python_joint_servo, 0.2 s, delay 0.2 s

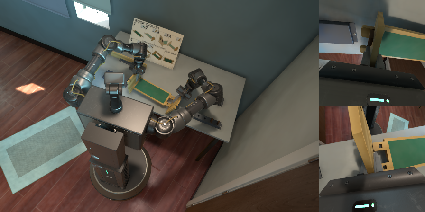R joints 94 39 -120 87 -68 46 -39, 438 -273 74, -53 40 -75, 18 92 36, 12. L joints 99 0 -120 72 -71 38 148, 503 64 92, -38 0 -93, -19 -98 8, 12. Torso joints 718. Base. Camera -431 -278 1569, 47 6 -88, 32 -94 10
right.servo_j([1.640, 0.676, -2.088, 1.522, -1.178, 0.800, -0.681])
right.gripper.move(0.012)
left.servo_j([1.725, 0.003, -2.088, 1.263, -1.244, 0.667, 2.591])
left.gripper.move(0.012)
torso.move(0.718)
base.move(0.000, 0.000, 0.000)

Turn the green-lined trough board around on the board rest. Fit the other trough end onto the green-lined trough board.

right.servo_j([1.671, 0.532, -2.115, 1.498, -1.296, 0.752, -0.532])
right.gripper.move(0.000)
left.servo_j([1.726, 0.007, -2.084, 1.266, -1.243, 0.670, 2.589])
left.gripper.move(0.000)
